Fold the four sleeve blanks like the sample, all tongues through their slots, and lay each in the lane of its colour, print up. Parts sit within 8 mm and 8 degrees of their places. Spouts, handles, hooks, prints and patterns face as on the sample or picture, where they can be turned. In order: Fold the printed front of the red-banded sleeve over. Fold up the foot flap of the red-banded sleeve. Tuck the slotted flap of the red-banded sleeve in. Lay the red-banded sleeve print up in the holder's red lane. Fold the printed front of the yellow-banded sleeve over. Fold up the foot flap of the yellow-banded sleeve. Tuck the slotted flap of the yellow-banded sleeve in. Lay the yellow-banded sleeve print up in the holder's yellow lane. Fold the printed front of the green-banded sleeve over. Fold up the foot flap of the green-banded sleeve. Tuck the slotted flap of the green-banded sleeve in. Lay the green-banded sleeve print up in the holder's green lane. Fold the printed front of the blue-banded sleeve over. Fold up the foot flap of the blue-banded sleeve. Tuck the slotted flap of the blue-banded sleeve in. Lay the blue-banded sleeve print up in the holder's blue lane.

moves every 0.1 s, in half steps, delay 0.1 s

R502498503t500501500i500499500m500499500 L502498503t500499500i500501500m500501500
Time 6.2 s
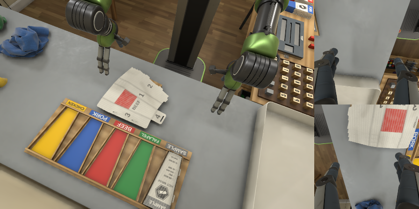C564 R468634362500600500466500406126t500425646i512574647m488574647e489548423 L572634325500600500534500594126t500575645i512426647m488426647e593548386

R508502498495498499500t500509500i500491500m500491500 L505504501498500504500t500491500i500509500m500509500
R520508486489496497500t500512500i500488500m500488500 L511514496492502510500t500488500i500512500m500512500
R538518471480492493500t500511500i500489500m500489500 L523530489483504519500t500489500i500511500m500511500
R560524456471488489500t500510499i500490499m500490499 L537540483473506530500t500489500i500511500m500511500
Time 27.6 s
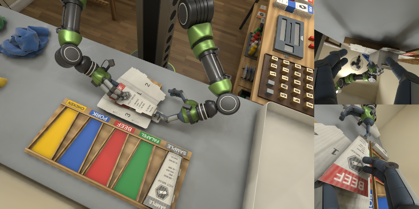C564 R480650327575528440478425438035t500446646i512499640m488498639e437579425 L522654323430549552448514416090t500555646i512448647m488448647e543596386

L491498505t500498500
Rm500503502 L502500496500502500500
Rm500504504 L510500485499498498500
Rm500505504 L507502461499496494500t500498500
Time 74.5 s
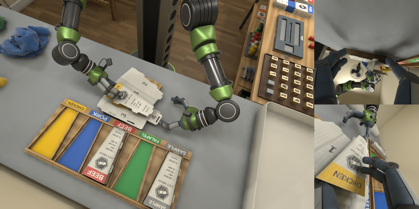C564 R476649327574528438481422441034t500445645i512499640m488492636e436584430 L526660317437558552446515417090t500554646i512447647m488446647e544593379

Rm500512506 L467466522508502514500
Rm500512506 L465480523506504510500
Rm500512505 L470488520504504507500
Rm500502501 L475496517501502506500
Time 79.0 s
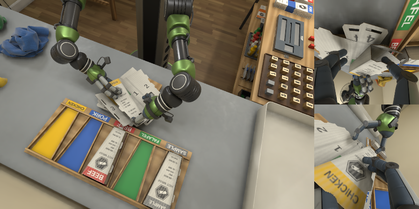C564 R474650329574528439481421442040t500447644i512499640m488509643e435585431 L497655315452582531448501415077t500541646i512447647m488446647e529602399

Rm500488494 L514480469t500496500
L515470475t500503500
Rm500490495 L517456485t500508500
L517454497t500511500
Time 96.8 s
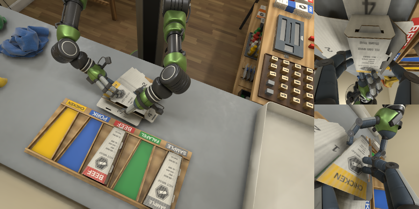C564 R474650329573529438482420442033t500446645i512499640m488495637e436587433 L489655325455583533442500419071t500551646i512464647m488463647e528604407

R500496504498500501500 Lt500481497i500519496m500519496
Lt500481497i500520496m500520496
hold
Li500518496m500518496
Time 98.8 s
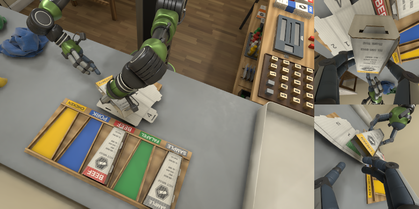C564 R443644352564529429475420445039t500440644i512499640m488495637e430601462 L477639322485595528413501451060t500546645i512469646m488468646e522602398

L425476491466572469500
L428474491466572469500
L430476492467570468500
L433476493467570468500
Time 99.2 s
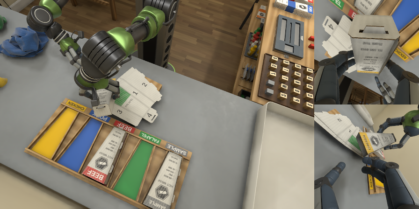C564 R440646355562529427474420447039t500440644i512499640m488495637e431603467 L465635319512599509401513491060t500546645i512469646m488468646e513599392

L436478494466570466500
L439480494466572466500
L443486494469572467500
L447490492469574467500
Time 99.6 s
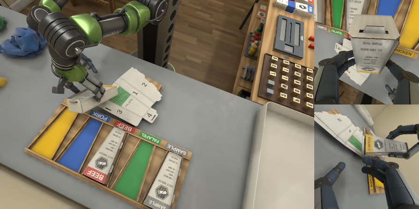C564 R440646355562529427474420447039t500440644i512499640m488495637e431603467 L454632317530593480410535527060t500546645i512469646m488468646e504596391

L453496491472574468500
R501500502 L455502491474574467500
L459506489476576468500
L462510490478576467500
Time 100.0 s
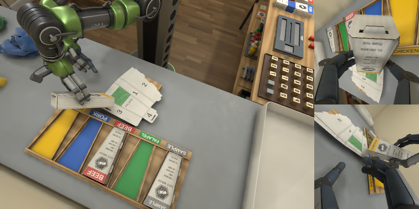C564 R440646355562529427474420447039t500440644i512499640m488495637e431603467 L446631314532581452437557553060t500546645i512469646m488468646e498595393

L465512488481578467500
L468514489484576465500
L470516488486578464500
L472516488489576462500
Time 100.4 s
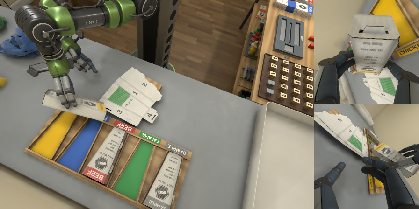C564 R440646355562529427474420447039t500440644i512499640m488495637e431603467 L439633311520569431479572566060t500546645i512469646m488468646e495595395

L474516487491576461500
L477516488493576460500
L477516488495576459500
L475516489496574458500
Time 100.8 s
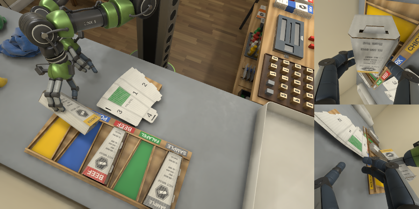C564 R440646355562529427474420447039t500440644i512499640m488495637e431603467 L434636308502563422526575561060t500546645i512469646m488468646e495595397

L475514489497574455500
L475514489499572454500
L475514489499572452500
L472512488499570452500
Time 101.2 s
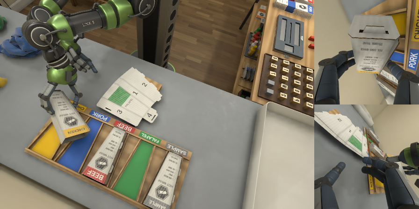C564 R440646355562529427474420447039t500440644i512499640m488495637e431603467 L429639306485564425567563540060t500546645i512469646m488468646e493595397

L472512488501570451500
L472512488501566451500
L475510489502562452500
L480508493503550461500
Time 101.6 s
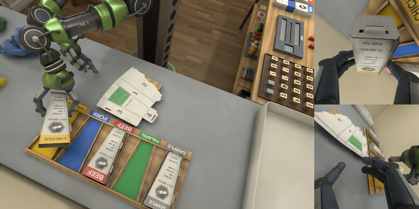C564 R440646355562529427474420447039t500440644i512499640m488495637e431603467 L424642304475570434592539507060t500546645i512469646m488468646e490592395

L485504495501540469500
L486504496501536474500m500516497
L484506496502540471500
L480514493502548464500
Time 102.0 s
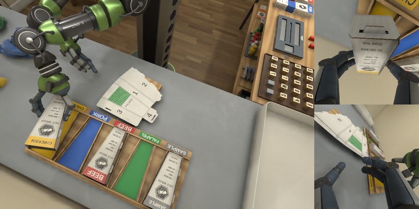C564 R440646355562529427474420447039t500440644i512499640m488495637e431603467 L421643303473576441596521483060t500546645i512469646m488468646e487590393

L477526493502552460500
L483542494502540468500
L492554498501522481500
L498546501
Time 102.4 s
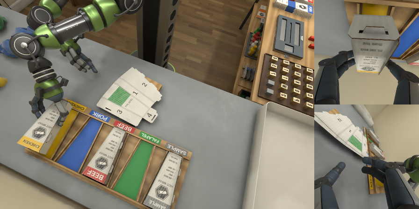C564 R440646355562529427474420447039t500440644i512499640m488495637e431603467 L418648302475583450591502458060t500546645i512469646m488468646e483587390

L502530503
L501510502500502500500
hold
hold
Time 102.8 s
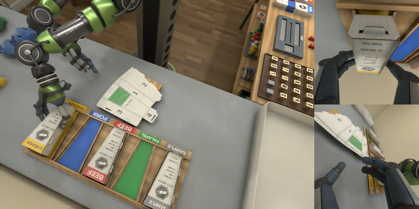C564 R440646355562529427474420447039t500440644i512499640m488495637e431603467 L417654302476583450590500456060t500546645i512469646m488468646e481585389

L503498501
hold
R501498502
hold
L504498502
R503498501
hold
